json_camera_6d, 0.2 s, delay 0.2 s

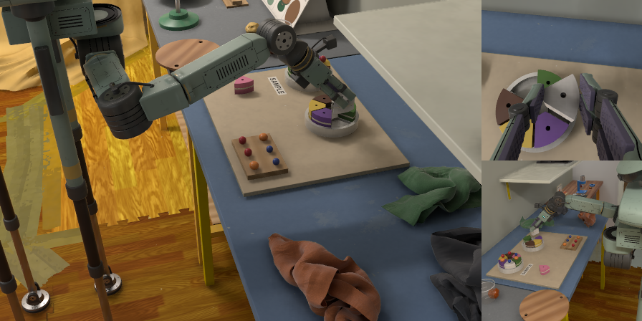R 239 -162 1553, 66 44 61, 36 53 -77, 41. Base. Camera 911, -3 -81 -59
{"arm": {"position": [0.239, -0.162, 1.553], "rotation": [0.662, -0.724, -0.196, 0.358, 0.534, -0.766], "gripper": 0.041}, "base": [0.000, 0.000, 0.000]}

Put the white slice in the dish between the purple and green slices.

{"arm": {"position": [0.238, -0.161, 1.556], "rotation": [0.655, -0.733, -0.183, 0.379, 0.529, -0.759], "gripper": 0.032}, "base": [0.000, 0.000, 0.000]}
